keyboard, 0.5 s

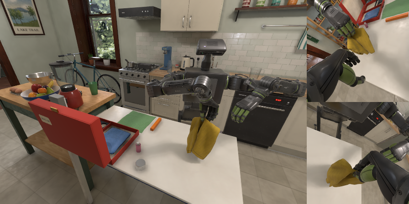R 275 407 615, -4 99 -14, 76 12 64, 0, tips 15 36 125, 22 51 126, 5 49 126, -13 47 122, -28 49 109. L 478 417 640, 0 100 0, 95 0 31, 46, tips 15 -16 124, 21 -77 125, 4 -78 125, -13 -78 122, -28 -80 109. Base. Camera 1469, 0 45 89, 100 -1 0

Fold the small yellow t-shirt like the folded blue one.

R> a5 r3 s11 k1 e17 l3 L> x1
